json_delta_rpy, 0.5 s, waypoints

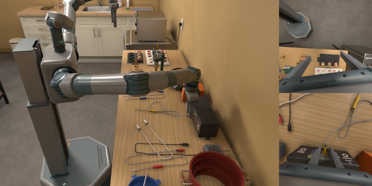R 741 -378 60, 10 -2 -99, 21 98 0, 36. L 445 573 342, 0 0 -100, 0 100 0, 128. Base. Camera 230 -1222 814, 20 81 -55, 97 -23 1

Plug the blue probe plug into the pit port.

{"right": {"position": {"x": -45.5, "y": 198.0, "z": 14.6}, "rotation": {"roll": 5.0, "pitch": -1.2, "yaw": 2.1}}, "left": {"position": {"x": -0.3, "y": 0.6, "z": -0.4}, "rotation": {"roll": 0.0, "pitch": -0.1, "yaw": 0.0}}, "base": {"forward": -0.1, "left": 0.1, "turn_left": 0.0}}
